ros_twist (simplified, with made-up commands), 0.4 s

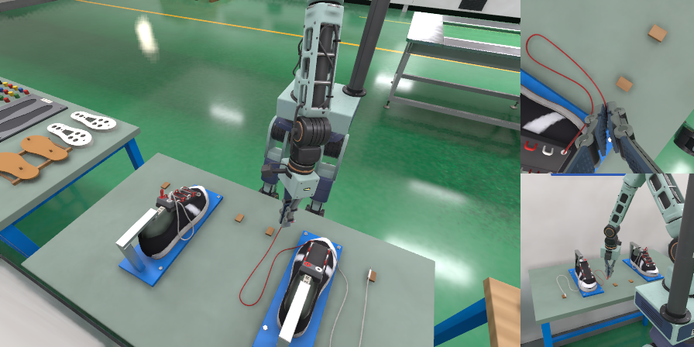R 476 94 93, 20 -5 -98, -68 -73 -10, 4. Base. Camera 892 206 698, -64 -30 -71, -44 90 2

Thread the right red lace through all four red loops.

twist: {linear: {x: -0.017, y: 0.059, z: 0.049}, angular: {x: 0.03, y: -0.36, z: -1.13}}
gripper: {position: 0.000}
cmd_vel: {linear: {x: 0.000, y: 0.000}, angular: {z: 0.000}}
